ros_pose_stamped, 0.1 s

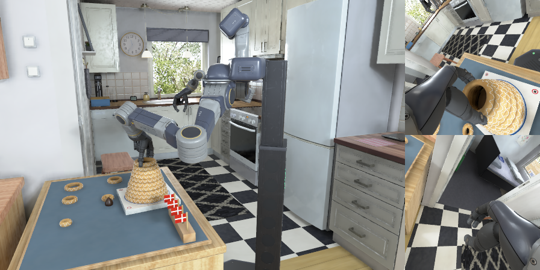R 458 -385 291, 1 0 -100, 98 20 1, 23, tips 15 28 124, 24 66 125, 6 65 125, -10 40 66, -22 39 59. L 371 268 181, 0 0 -100, -10 100 0, 82, tips 15 6 125, 24 -92 126, 6 -91 125, -10 -43 56, -22 -42 51. Base. Camera -175 1310 547, 27 -94 -22, -96 -28 -1
right_pose: {position: {x: 0.4575, y: -0.3854, z: 0.2906}, orientation: {x: 0.631, y: 0.776, z: 0.002, w: 0.002}}
right_gripper: {position: 0.0230}
right_thumb: {thumb_x: 0.0148, thumb_y: 0.0277, thumb_z: 0.1244}
right_index: {index_x: 0.0237, index_y: 0.0659, index_z: 0.1249}
right_middle: {middle_x: 0.0064, middle_y: 0.0655, middle_z: 0.1250}
right_ring: {ring_x: -0.0097, ring_y: 0.0399, ring_z: 0.0657}
right_little: {little_x: -0.0216, little_y: 0.0387, little_z: 0.0595}
left_pose: {position: {x: 0.3710, y: 0.2682, z: 0.1805}, orientation: {x: -0.050, y: 0.999, z: -0.001, w: 0.001}}
left_gripper: {position: 0.0824}
left_thumb: {thumb_x: 0.0149, thumb_y: 0.0056, thumb_z: 0.1247}
left_index: {index_x: 0.0236, index_y: -0.0924, index_z: 0.1265}
left_middle: {middle_x: 0.0063, middle_y: -0.0912, middle_z: 0.1254}
left_ring: {ring_x: -0.0100, ring_y: -0.0430, ring_z: 0.0559}
left_little: {little_x: -0.0219, little_y: -0.0418, little_z: 0.0512}
base: {forward: 0.0000, left: 0.0000, turn_left: 0.000}

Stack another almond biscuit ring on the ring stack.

right_pose: {position: {x: 0.4576, y: -0.3855, z: 0.2905}, orientation: {x: 0.631, y: 0.776, z: 0.002, w: 0.002}}
right_gripper: {position: 0.0228}
right_thumb: {thumb_x: 0.0147, thumb_y: 0.0278, thumb_z: 0.1244}
right_index: {index_x: 0.0236, index_y: 0.0660, index_z: 0.1249}
right_middle: {middle_x: 0.0063, middle_y: 0.0655, middle_z: 0.1250}
right_ring: {ring_x: -0.0098, ring_y: 0.0401, ring_z: 0.0651}
right_little: {little_x: -0.0214, little_y: 0.0386, little_z: 0.0595}
left_pose: {position: {x: 0.3708, y: 0.2682, z: 0.1809}, orientation: {x: -0.050, y: 0.999, z: -0.002, w: 0.001}}
left_gripper: {position: 0.0852}
left_thumb: {thumb_x: 0.0149, thumb_y: 0.0076, thumb_z: 0.1247}
left_index: {index_x: 0.0236, index_y: -0.0944, index_z: 0.1265}
left_middle: {middle_x: 0.0063, middle_y: -0.0932, middle_z: 0.1254}
left_ring: {ring_x: -0.0101, ring_y: -0.0433, ring_z: 0.0557}
left_little: {little_x: -0.0215, little_y: -0.0418, little_z: 0.0512}
base: {forward: 0.0000, left: 0.0001, turn_left: 0.000}
